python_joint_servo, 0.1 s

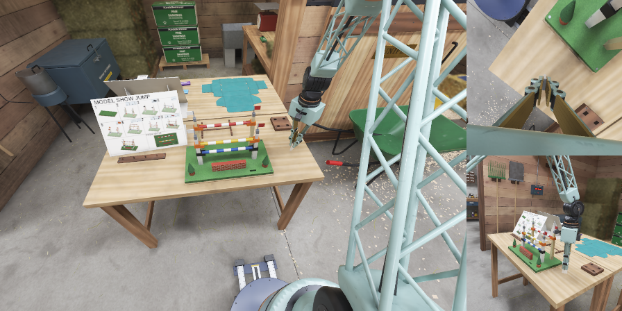R joints 6 40 111 0 28 40, 747 -78 96, 1 -1 -100, 71 70 1, 7. Torso joints 146. Base. Camera 59 213 754, 66 2 -75, 4 -100 0
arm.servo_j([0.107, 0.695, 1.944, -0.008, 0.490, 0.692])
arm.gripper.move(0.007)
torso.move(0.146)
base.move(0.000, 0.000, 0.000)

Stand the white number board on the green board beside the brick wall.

arm.servo_j([0.069, 0.618, 1.977, -0.011, 0.534, 0.819])
arm.gripper.move(0.000)
